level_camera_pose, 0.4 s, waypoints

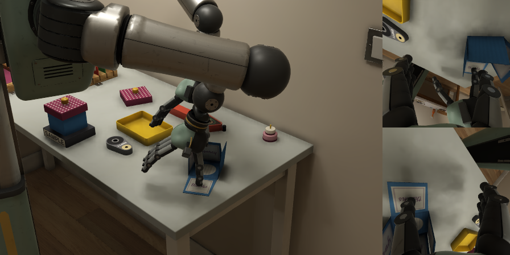R -62 760 1149, -39 92 1, -92 -39 2, 126, tips 0 -75 146, 23 74 147, 0 74 147, -23 74 147. L -44 698 1256, -33 91 -25, 89 22 -40, 126, tips 0 76 145, 23 -74 146, 0 -74 146, -23 -74 147. Base. Camera 807, -1 48 88, 100 2 0
R485690537461592501408461502126t500500500i500500500m500500500r500500500 L489675564467591475589522460126t500500500i500500500m500500500r500500500 B500500500

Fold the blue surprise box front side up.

R485691537459591501409459501126t500498499 L491680565462592487580526446126
